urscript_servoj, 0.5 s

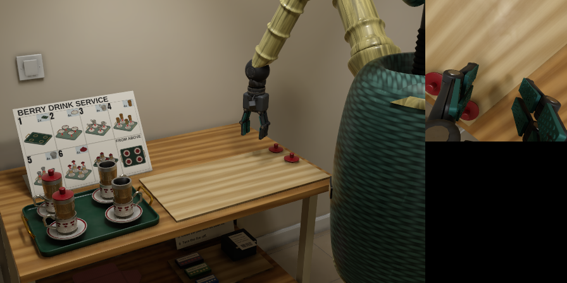R joints 161 38 -41 115 -26 -28 -98, 447 -689 126, 1 1 -100, 94 -35 1, 60. Torso joints 634. Base. Camera 269 997 809, 18 -90 -39, -98 -19 0
servoj([2.8066, 0.6579, -0.7170, 2.0050, -0.4617, -0.4802, -1.7145])
rq_move(119)
set_torso([0.634])
set_base([0.000, 0.000, 0.0000])

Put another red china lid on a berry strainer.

servoj([2.8268, 0.7547, -0.8854, 1.9111, -0.3773, -0.4643, -1.9595])
set_torso([0.635])
set_base([0.000, 0.000, 0.0003])
